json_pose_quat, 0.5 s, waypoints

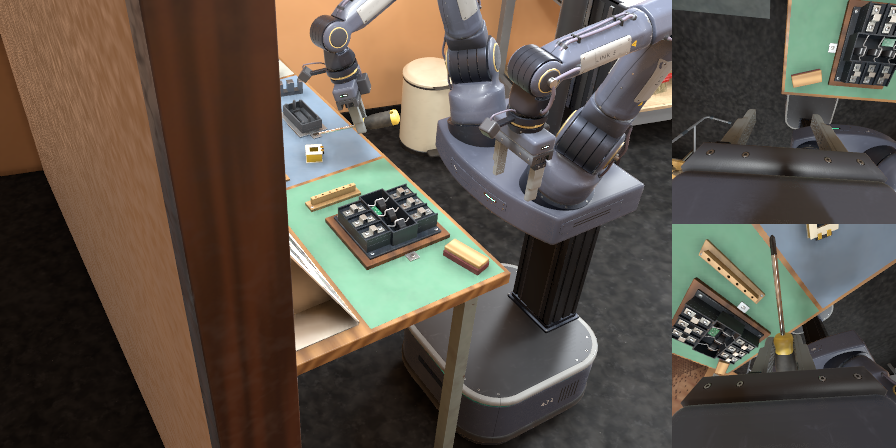R 416 -133 1014, -25 19 -95, -60 -80 0, 26. L 341 289 1103, 0 0 -100, 0 -100 0, 80. Base. Camera 1146 1092 1915, -36 -67 -64, -88 48 0
{"right": {"position": [0.416, -0.133, 1.014], "rotation": [0.050, -0.937, 0.311, 0.151], "gripper": 0.026}, "left": {"position": [0.341, 0.289, 1.103], "rotation": [0.000, 1.000, 0.000, -0.001], "gripper": 0.080}, "base": [0.000, 0.000, 0.000]}

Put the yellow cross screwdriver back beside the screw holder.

{"right": {"position": [0.433, -0.167, 0.953], "rotation": [0.002, -0.993, 0.105, 0.049], "gripper": 0.000}, "left": {"position": [0.340, 0.290, 1.102]}}
